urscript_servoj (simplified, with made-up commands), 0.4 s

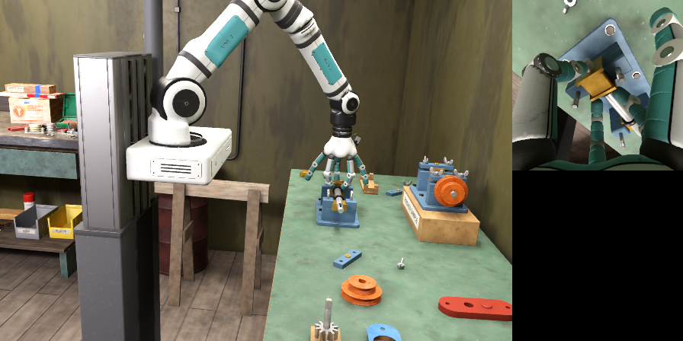R joints -34 34 107 2 38 122, 490 293 89, 0 2 -100, 1 -100 -2, 45, tips 0 -34 146, 89 -29 145, 18 23 146, -18 23 146, -91 -30 145. Torso joints 755. Base. Camera 383 -1161 528, -10 96 -28, 99 11 4
servoj([-0.5878, 0.5955, 1.8672, 0.0307, 0.6639, 2.1261])
rq_move(182)
set_thumb([0.000, -0.034, 0.146])
set_index([0.089, -0.029, 0.145])
set_middle([0.018, 0.023, 0.146])
set_ring([-0.018, 0.023, 0.146])
set_little([-0.091, -0.030, 0.145])
set_torso([0.755])
set_base([0.000, 0.000, 0.0000])

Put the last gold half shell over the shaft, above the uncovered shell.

servoj([-0.5874, 0.5944, 1.8647, 0.0302, 0.6674, 2.1261])
rq_move(179)
set_thumb([0.000, -0.032, 0.146])
set_index([0.109, -0.036, 0.132])
set_middle([0.019, 0.025, 0.146])
set_ring([-0.019, 0.025, 0.146])
set_little([-0.110, -0.035, 0.132])
set_base([0.000, 0.000, 0.0002])
